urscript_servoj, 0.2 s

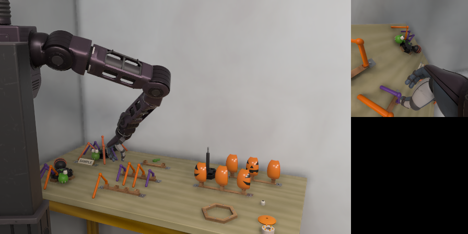R joints 30 72 -77 102 -116 18 145, 371 -283 90, 20 -20 -96, 43 90 -9, 27, tips 13 19 104, 20 59 105, 5 59 106, -9 34 56, -18 32 50. Torso joints 839. Base. Camera -1007 -462 611, 97 -4 -24, -4 -100 0
servoj([0.5286, 1.2489, -1.3472, 1.7879, -2.0323, 0.3108, 2.5267])
rq_move(169)
set_thumb([0.013, 0.019, 0.104])
set_index([0.020, 0.059, 0.105])
set_middle([0.005, 0.059, 0.106])
set_ring([-0.009, 0.034, 0.056])
set_little([-0.018, 0.032, 0.050])
set_torso([0.839])
set_base([0.000, 0.000, 0.0000])

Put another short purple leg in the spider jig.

servoj([0.5051, 1.2233, -1.3202, 1.7641, -2.1105, 0.3436, 2.5935])
rq_move(168)
set_ring([-0.009, 0.034, 0.055])
